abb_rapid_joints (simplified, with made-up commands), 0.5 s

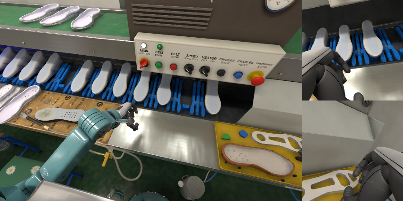R joints -2 22 31 118 13 -69 41, 437 -512 111, 37 5 -93, 59 -78 19, 14, tips 17 27 107, 17 68 108, 6 43 75. L joints 6 23 -22 134 8 -77 63, 426 134 110, 15 -48 -87, -95 -31 0, 31, tips 16 -15 107, 16 -78 108, 7 -43 74. Torso joints 289. Base. Head 12 50. Camera 151 16 586, 63 13 -77, 21 -98 0
T_ROB_R: MoveAbsJ [-1.9,22.1,30.6,118.3,12.5,-68.8,41.3], v10, fine, tool0;
T_ROB_R: g_MoveTo 14.1;
T_ROB_R: Set_thumb [17.4,26.6,106.9];
T_ROB_R: Set_index [17.2,67.9,107.8];
T_ROB_R: Set_middle [5.8,43.5,74.5];
T_ROB_L: MoveAbsJ [5.5,23.3,-21.6,134.5,8.4,-77.1,62.7], v10, fine, tool0;
T_ROB_L: g_MoveTo 30.6;
T_ROB_L: Set_thumb [15.9,-15.2,107.1];
T_ROB_L: Set_index [15.9,-78.2,107.6];
T_ROB_L: Set_middle [6.5,-43.4,74.0];
Set_torso [288.7];
Set_base [0.0,0.0,0.0];
Set_head [12.1,49.9];

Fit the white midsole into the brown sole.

T_ROB_R: MoveAbsJ [13.2,16.1,27.4,103.3,-5.9,-71.8,55.1], v150, fine, tool0;
T_ROB_R: g_MoveTo 14.3;
T_ROB_R: Set_thumb [17.4,26.5,106.9];
T_ROB_R: Set_index [17.1,67.2,107.8];
T_ROB_R: Set_middle [5.8,43.5,74.7];
T_ROB_L: Set_thumb [15.8,-15.0,107.1];
T_ROB_L: Set_index [15.6,-78.3,107.7];
T_ROB_L: Set_middle [6.5,-44.1,73.4];
